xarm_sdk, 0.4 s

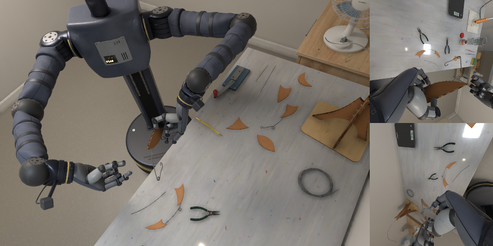R 670 31 1178, -22 98 -1, 27 5 -96, 17, tips 15 24 125, 15 70 125, 6 43 74, -10 40 66, -22 39 59. L 547 130 1134, 10 -98 -19, -37 -22 90, 24, tips 17 -20 107, 17 -73 108, 6 -45 64, -10 -43 56, -22 -42 51. Camera 980 249 1820, -55 -3 -84, 17 98 -14
right.set_servo_cartesian([670.2, 31.4, 1178.1, -90.6, -15.7, 12.8])
right.set_gripper_position(154)
right.move_thumb(14.6, 24.0, 124.5)
right.move_index(15.2, 69.6, 125.4)
right.move_middle(6.1, 43.1, 74.1)
right.move_ring(-10.0, 39.9, 66.2)
right.move_little(-21.7, 39.1, 59.1)
left.set_servo_cartesian([546.7, 129.6, 1133.7, 102.0, -22.5, 1.3])
left.set_gripper_position(213)
left.move_thumb(17.2, -20.1, 107.0)
left.move_index(17.1, -72.9, 107.6)
left.move_middle(6.5, -45.3, 63.6)
left.move_ring(-10.2, -43.3, 56.2)
left.move_little(-22.2, -41.6, 51.3)

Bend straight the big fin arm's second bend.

right.set_servo_cartesian([667.0, 65.4, 1176.4, -89.3, -15.3, 11.6])
right.set_gripper_position(153)
right.move_thumb(14.8, 23.9, 124.6)
right.move_index(15.1, 69.9, 125.5)
right.move_middle(6.1, 43.1, 74.2)
right.move_ring(-10.0, 39.9, 66.3)
right.move_little(-21.5, 39.1, 59.1)
left.set_servo_cartesian([540.4, 95.9, 1170.5, 90.8, -17.8, 10.4])
left.set_gripper_position(75)
left.move_thumb(17.8, -34.0, 102.1)
left.move_index(19.0, -59.8, 102.6)
left.move_ring(-10.2, -43.4, 55.8)
left.move_little(-21.8, -41.6, 51.4)
